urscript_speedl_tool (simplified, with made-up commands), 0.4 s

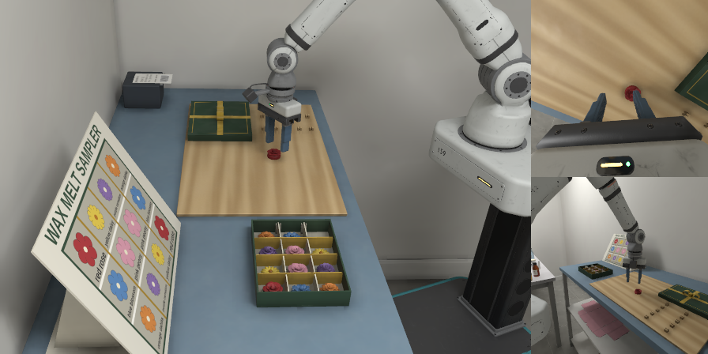R 58 653 1259, 0 100 0, -62 0 79, 48. Base. Camera 721, 2 51 86, 100 -4 0

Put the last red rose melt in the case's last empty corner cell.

speedl(in_tool([-0.024, 0.054, 0.019, 0.00, -0.02, -0.37]), a=5)
rq_move(143)
set_base([0.000, 0.000, 0.000])
